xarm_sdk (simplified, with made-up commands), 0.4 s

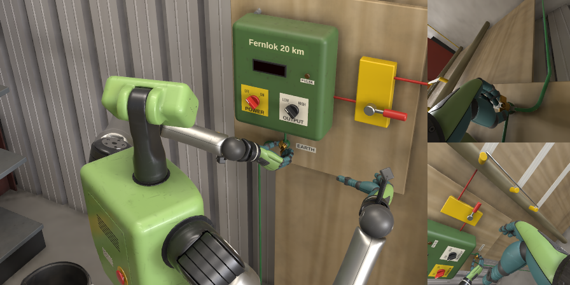R 564 -122 1164, 14 98 -14, 94 -18 -29, 96, tips 15 -12 123, 21 106 124, 4 106 125, -13 107 122, -28 104 102. L 671 320 984, 93 36 0, -23 58 78, 21, tips 18 -29 125, 20 -67 126, 4 -63 125, -12 -64 122, -28 -66 109. Camera -403 -976 2081, 45 71 -54, 83 -56 -4
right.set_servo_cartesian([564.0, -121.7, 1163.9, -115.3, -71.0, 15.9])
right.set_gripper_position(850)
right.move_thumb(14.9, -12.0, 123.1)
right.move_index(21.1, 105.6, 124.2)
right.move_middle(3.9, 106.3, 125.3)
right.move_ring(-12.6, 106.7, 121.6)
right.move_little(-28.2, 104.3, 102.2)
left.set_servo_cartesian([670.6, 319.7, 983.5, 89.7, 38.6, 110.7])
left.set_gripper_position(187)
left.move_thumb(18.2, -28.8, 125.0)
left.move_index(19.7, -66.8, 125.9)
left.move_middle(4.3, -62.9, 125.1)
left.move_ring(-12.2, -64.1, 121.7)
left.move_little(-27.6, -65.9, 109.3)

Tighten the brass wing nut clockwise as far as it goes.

right.set_servo_cartesian([564.3, -121.1, 1163.8, -115.3, -71.0, 15.9])
left.set_servo_cartesian([670.5, 324.0, 979.5, 90.3, 16.2, 111.2])
left.set_gripper_position(57)
left.move_thumb(11.1, -32.1, 123.1)
left.move_index(21.6, -58.7, 123.9)
left.move_middle(4.3, -63.0, 125.0)
left.move_ring(-12.2, -64.2, 121.7)
left.move_little(-27.5, -66.0, 109.3)
